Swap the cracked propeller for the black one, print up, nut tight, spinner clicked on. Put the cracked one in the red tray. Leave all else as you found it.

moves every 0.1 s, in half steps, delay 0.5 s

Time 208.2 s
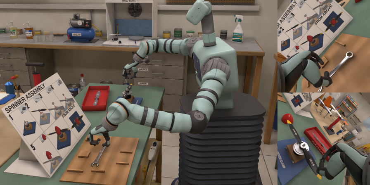C521 R485637659500600500401500487004t515527591i515548592m505537553e527604732 L458657512500600500598500479014t514479590i514442592m505463562e553629505

R498518476500492502500
R501516485
R502512491498498500500
R503508497
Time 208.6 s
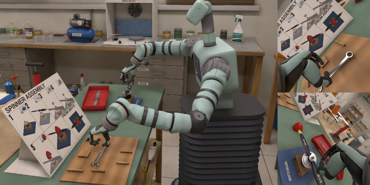C521 R482639647501600500403501475004t515527591i515548592m505537553e521609724 L458657511500600500598500479014t514479590i514442592m505463562e553629505

hold
hold
hold
R503502497500498502500
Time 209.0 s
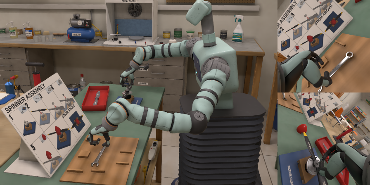C521 R482643644500600500404500471004t515527591i515548592m505537553e521612721 L458657511500600500598500479014t514479590i514442592m505463562e553629505

R501502498500496502500
R502504500500494500500
R502506500500490500500
R501506498500492500500
R501506498502494500500
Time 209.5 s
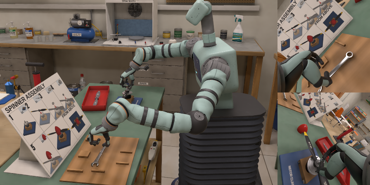C521 R482643644499600500405499470004t515527591i515548592m505537553e521613722 L458657511500600500598500479014t514479590i514442592m505463562e553629505

hold
R503504497500500500500
R503504497
R503504497
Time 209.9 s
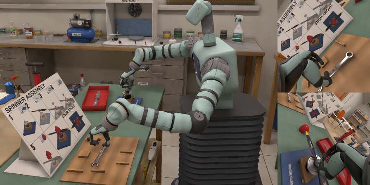C521 R481644644499600500406499465004t515527591i515548592m505537553e522614723 L458657512500600500598500479014t514479590i514442592m505463562e553629505

hold
R501502498
hold
hold
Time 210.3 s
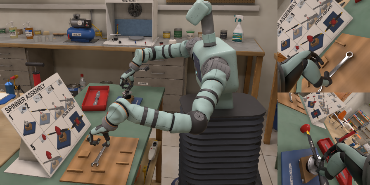C521 R481645644500600500407500464004t515527591i515548592m505537553e522614723 L458657511500600500598500479014t514479590i514442592m505463562e553629505

hold
R503502497
hold
R503504497
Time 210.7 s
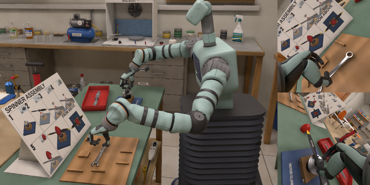C521 R481645644500600500407500464004t515526591i515548592m505537553e522615723 L458657512500600500598500479014t514479590i514442592m505463562e553629505

hold
R506504499
R506504499500506500500
R503504497500512500500
R503502497500522500500
R504502499500536500500
R506504499501564498500
R505502497501590498500
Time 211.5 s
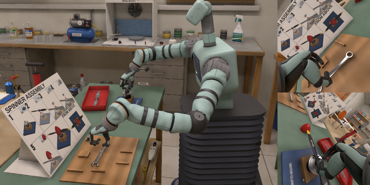C521 R482646644500600500407500465004t515527591i515549592m505537553e522615723 L458657511500600500598500479014t514479590i514442592m505463562e553629505

R505502497502600500500
R505500497502594501500
R503498497502558501500e484438457
R503500497502522501500
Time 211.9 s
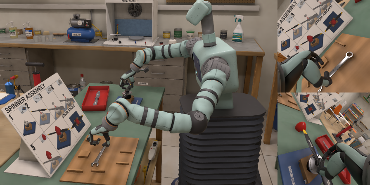C521 R482646645500600500401500488003t515527590i515548592m505537553e518611718 L458657512500600500598500479014t514479590i514442592m505463562e553629505

R504500499
R504500499500500500500
hold
Rt501503499i501496498m500500499
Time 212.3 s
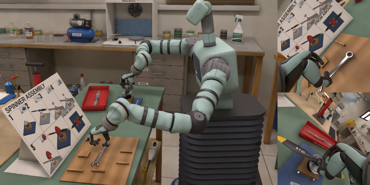C521 R482646644500600500415500553003t514527590i515548592m505537553e512595704 L458657511500600500598500479014t514479590i514442592m505463562e553629505

R503500497500498500500t500501500i500499500m500500499
R503500497500496500500t500499500i500501500m500500501
R503500497500490500500t500499500i500501500m500500501
R503500497500478500500t500498500i500502500
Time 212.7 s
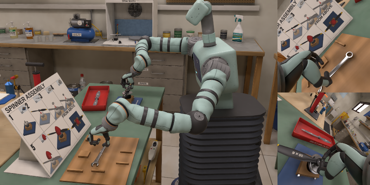C521 R482646645500600500418500557003t514527590i515548592m505537553e512594703 L458657512500600500598500479014t514479590i514442592m505463562e553629505

R503502495500446500500t500497500i500502500
R501502496500412500500t500495500i499507499m500500501
R502502500500398500500t500497500i499507499m500499504
R502502500500396500500t500499500m500499506
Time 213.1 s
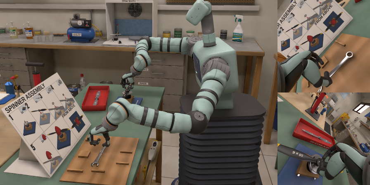C521 R482646645500600500415500553005t514526591i515550592m505537554e512595704 L458657511500600500598500479014t514479590i514442592m505463562e553629505

R501500496499394502500i500502500m500499506
R499500496499394502500i500499500m500500504
R499500496498394500500i500499500m500500503e530530530
R501500496498394500500
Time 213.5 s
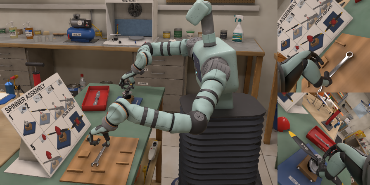C521 R482646644501600501400501499012t514522591i515556591m505537555e518610717 L458657512500600500598500479014t514479590i514442592m505463562e553629505

R501500496498394500500
R501500496498396499500e485516471
R503500495498396499500
R505502495500394498500
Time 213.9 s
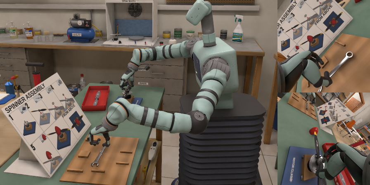C521 R482646644500600501432501426012t514522591i514557591m505536561e525617726 L458657511500600500598501479014t514479590i514442592m505463562e553629505

R505498495500394500500
R505498495500394500500
R505500497502394500500
R505500497502404500500
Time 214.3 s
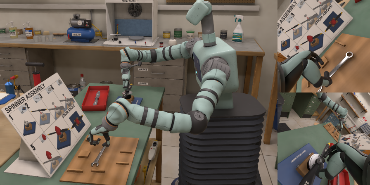C521 R482646644500600500506500400012t514522591i514557591m505536562e522619721 L458657512500600500598500479014t514479590i514442592m505463562e553629505

R503500497502440500500
R501500498
hold
hold
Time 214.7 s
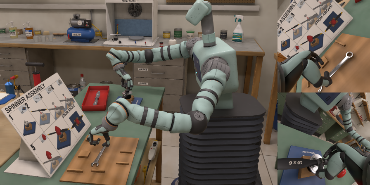C521 R482646643500600499577499436012t514522591i514557591m505536562e514613705 L458657512500600500598500479014t514479590i514442592m505463562e553629505

Rt500502500i500498500
R503500497500502502500t501505500i501495500
R503500497500506502500
R504502499500510500500i500495500
